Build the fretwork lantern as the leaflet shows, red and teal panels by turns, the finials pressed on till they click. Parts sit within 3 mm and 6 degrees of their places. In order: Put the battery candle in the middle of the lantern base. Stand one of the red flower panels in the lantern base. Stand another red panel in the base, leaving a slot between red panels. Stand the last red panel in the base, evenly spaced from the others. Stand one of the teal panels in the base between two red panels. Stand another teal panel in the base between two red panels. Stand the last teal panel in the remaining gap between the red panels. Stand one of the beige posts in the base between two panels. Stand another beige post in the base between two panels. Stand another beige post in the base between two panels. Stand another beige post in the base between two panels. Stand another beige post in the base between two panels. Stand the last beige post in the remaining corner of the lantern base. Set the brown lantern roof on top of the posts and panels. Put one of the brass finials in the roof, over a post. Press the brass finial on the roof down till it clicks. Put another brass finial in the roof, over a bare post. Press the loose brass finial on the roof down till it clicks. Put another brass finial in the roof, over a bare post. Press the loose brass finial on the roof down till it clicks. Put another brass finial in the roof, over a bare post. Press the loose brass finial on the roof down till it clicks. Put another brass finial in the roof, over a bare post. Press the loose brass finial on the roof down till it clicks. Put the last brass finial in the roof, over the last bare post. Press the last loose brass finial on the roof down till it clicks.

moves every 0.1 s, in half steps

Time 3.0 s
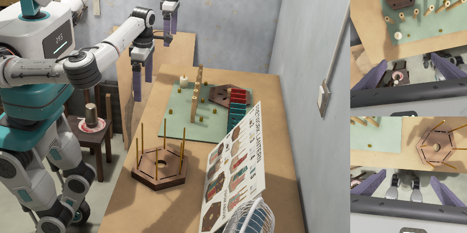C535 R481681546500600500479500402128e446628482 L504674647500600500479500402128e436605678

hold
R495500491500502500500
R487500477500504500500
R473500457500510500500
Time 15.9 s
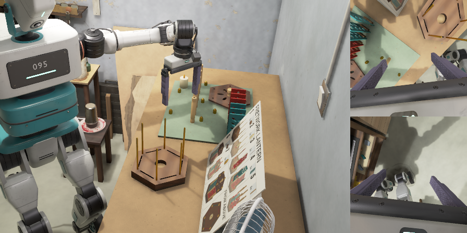C535 R365697454500600500401500486128e293653451 L515694555500600500421499439128e502659621

R500534500e500534500 L500534500e500534500
R500534500e500534500 L500534500e500534500
R500532500e500534500 L500532500e501534497
R500522500e504530499 L500520500e502534495
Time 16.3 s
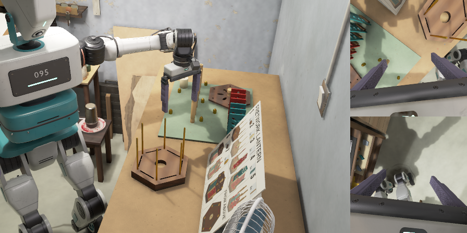C535 R365705454500600500401500486128e293660451 L515701555500600500421499439128e502666621

L500508500
hold
L500500500
hold
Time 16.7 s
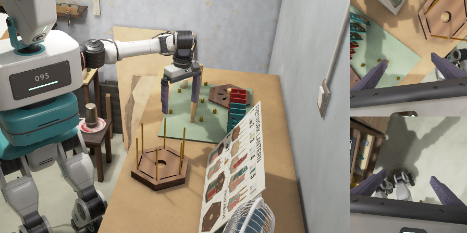C535 R365706454500600500401500486128e294662451 L515702555500600500421499439128e502668621

hold
L500490500
Re501500502 L500478500e499472503
Re501500502 L500468500e497460503
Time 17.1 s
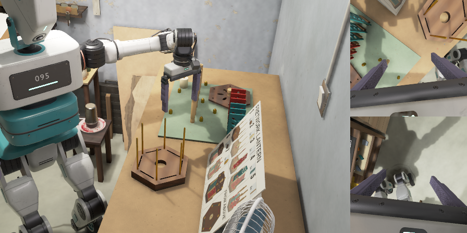C535 R365706454500600500401500486128e294662451 L515699555500600500421500439128e502666621

L500462500e496456500
L500466500e497468499
L500476500e498482501
L501490502e498490501
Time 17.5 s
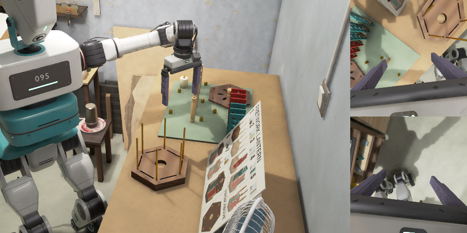C535 R365706454500600500401500486128e294662451 L515693555500600500421499439128e501659621

hold
hold
hold
hold
B508500498
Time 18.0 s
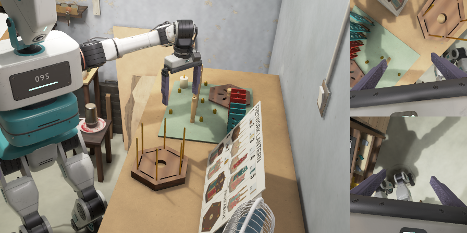C535 R365706454500600500401500486128e294662451 L515693555500600500421499439128e501658621

B523500493
B539500488
B549499486
B552499485
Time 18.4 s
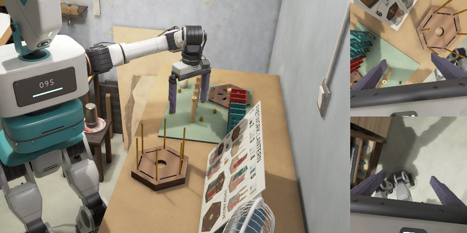C535 R371706443500600500401500489128e299662442 L524693539500600499419499441128e512658606

B547499486
B537500489
B521500494
hold
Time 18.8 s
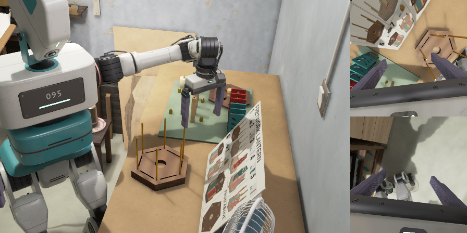C535 R377706429500600500400500492128e305662431 L533693520499600500417499444128e523658588

hold
hold
hold
hold
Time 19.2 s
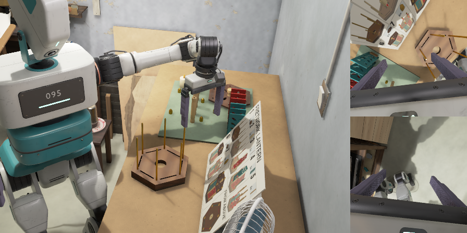C535 R376706430500600500400500492128e305662431 L532693521500600500417499444128e523658588

hold
hold
B500500506
B500500516
B500500528
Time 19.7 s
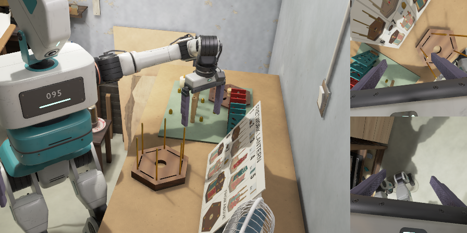C535 R379706430500600500400500490128e307662430 L532693524500600500419500442128e522658591

L501500502 B500500540
R502500499 B500500551
R503500501 L501500502 B500500559
L501500502 B500500566
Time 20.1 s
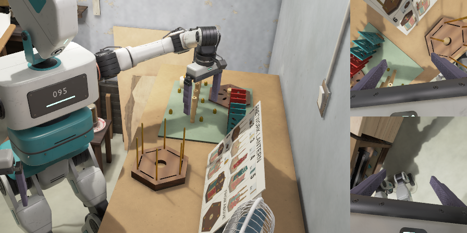C535 R395706429500600500403500476128e324662418 L533693545500600500428499431128e512658609

B500500571
B500500575
B500500576
B500500575
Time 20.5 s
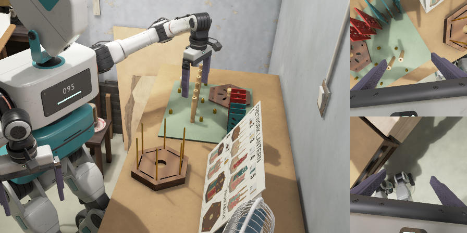C535 R419706432500600500411500455128e353662406 L528693576500600499445499416128e493659634

B500500572
B500500567
B500500561
B500500552
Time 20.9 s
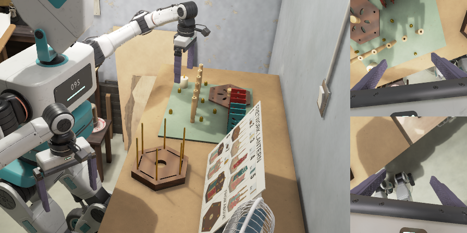C535 R441706440500600500422500437128e381662400 L517693603500600499464499407128e471659653

B500500542
B500500531
R499500498 L499500498 B500500519
L501500497
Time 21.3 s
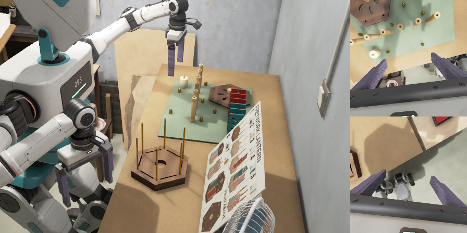C535 R450706445500600500429500430128e395662400 L510693615500600499473499404128e459659660

hold
hold
hold
L501502502500500500460
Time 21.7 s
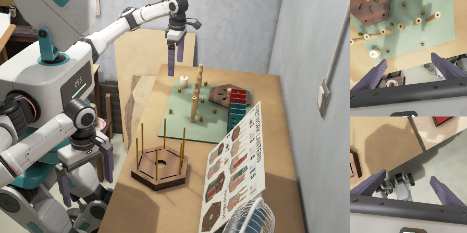C535 R450706445500600500429500430128e395662400 L510693615500600499473499404128e460658660

L503508514501498502460
L507518529501498504460
L514534554501496504460
L520546576500494506466
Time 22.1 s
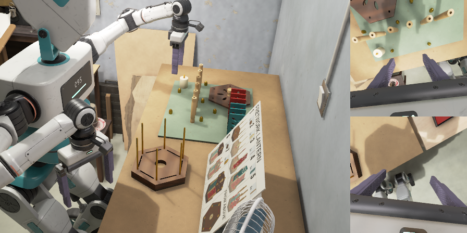C535 R450706445500600500429500430128e395662400 L512697621498600500475500403080e458660661

L522552586501492508500
L521554588504492509500
L521556588503492507500
L523556588503494507500
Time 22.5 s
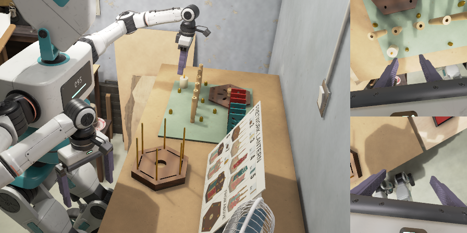C535 R450706445500600500429500430128e395662400 L518710643490599501482499402060e456663663

L520552580505494507500
L518546564504494505500
L511536541
L505526519
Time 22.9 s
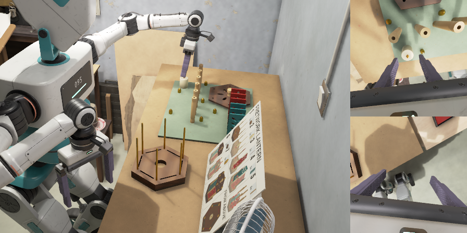C535 R450706445500600500429500430128e395662400 L521719655486599502484499401060e457665662

L502514506502500499500
hold
L502500499
hold
L502502499
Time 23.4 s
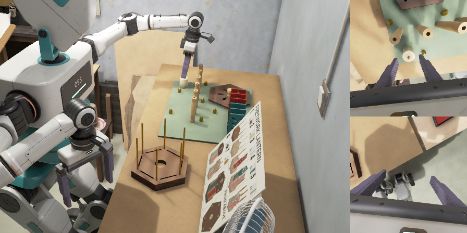C535 R450706445500600500429500430128e395662400 L522720655486599502485500401060e457665662

L502510499
L502522499
L501536497
L499542498
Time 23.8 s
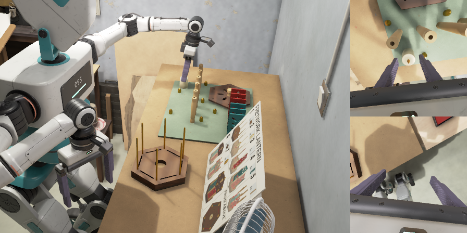C535 R450706445500600500429500430128e395662400 L522726655486599502485500401060e457666662

L500536500
L500524500
L500512500
hold
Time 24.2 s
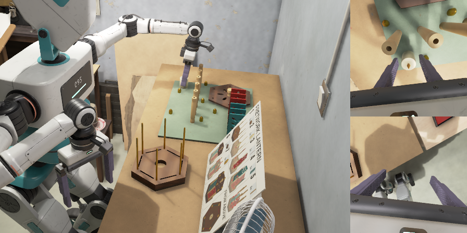C535 R450706445500600500429500430128e395662400 L522731655486599502485500401060e457667662

hold
L500500500500500500460
L500500500500500500460
L500500500500500500460
L500500500500500500460
